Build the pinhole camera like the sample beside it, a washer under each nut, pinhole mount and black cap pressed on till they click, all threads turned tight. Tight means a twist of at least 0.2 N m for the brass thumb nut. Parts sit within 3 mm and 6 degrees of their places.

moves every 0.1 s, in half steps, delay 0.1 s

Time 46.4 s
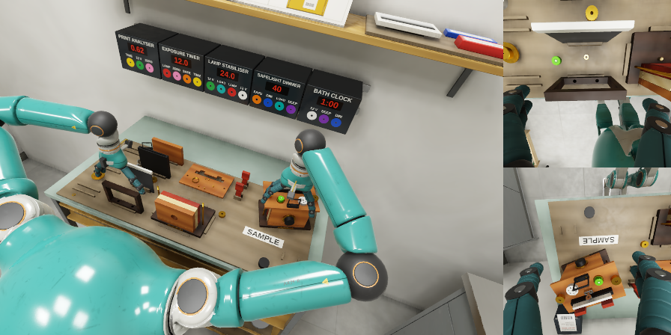C543 R549648372500600500405500532126t500425646i512574647m488574647e570614304 L412672400500600500592499460126t500588638i512414639m488413639e338612397

hold
hold
L503516500
L503534500500502500500e504504505
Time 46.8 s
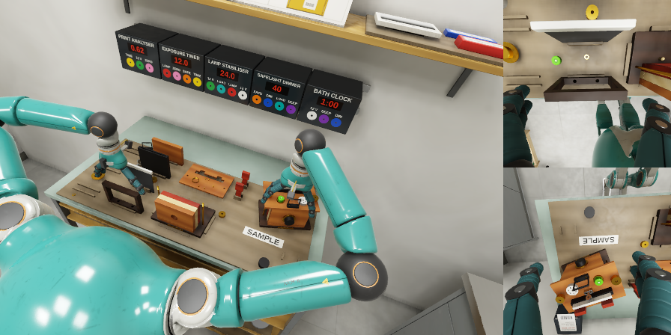C543 R549648372500600500405500532126t500425646i512574647m488574647e570614304 L412672400500600500592500460126t500588638i512414639m488413639e338612397

L500536500
L500526500
hold
L500504500
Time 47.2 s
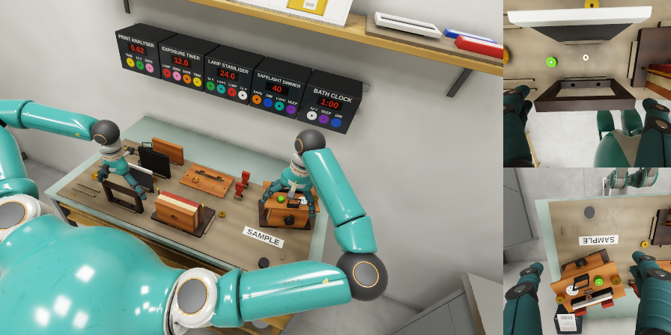C543 R549648372500600500405500532126t500425646i512574647m488574647e570614304 L413679399500600500591500459126t500588638i512414639m488413639e338614398

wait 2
Lt500493504i500505503m500504503
Lt500486508i500513508m500512508
Lt500486507i500513507m500512507
Lt500489504i500512505m500514505
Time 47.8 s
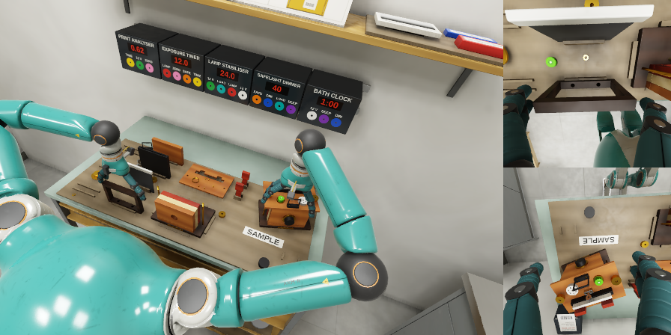C543 R549648372500600500405500532126t500425646i512574647m488574647e570614304 L413679399500600500591500459126t500583641i512417642m488417641e338614398

Lt500499500i500513502m500500499
Lt500506497i500513500
Li500512500m500498499
Li500511500m500498500
